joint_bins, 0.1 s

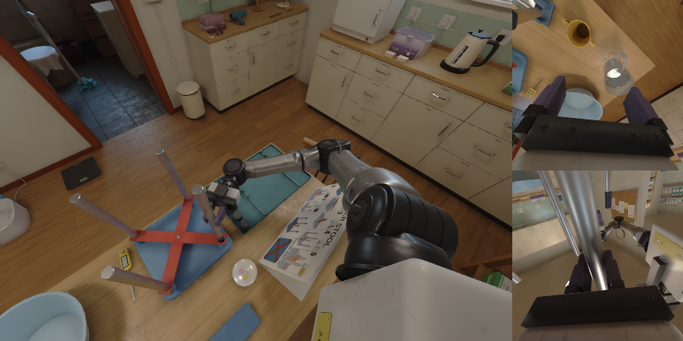R joints 11 57 -32 107 146 -62 -96, 386 -217 266, -6 100 0, -100 -6 0, 24. L joints 66 75 -72 133 82 -90 58, 360 330 310, 0 0 -100, 0 100 0, 94. Torso joints 550. Base. Camera 188 -67 809, 22 -54 -81, -92 -38 0

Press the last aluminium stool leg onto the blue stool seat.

128 125 127 125 126 127 127 38 128 128 128 128 128 128 128 255 128 128 128 128
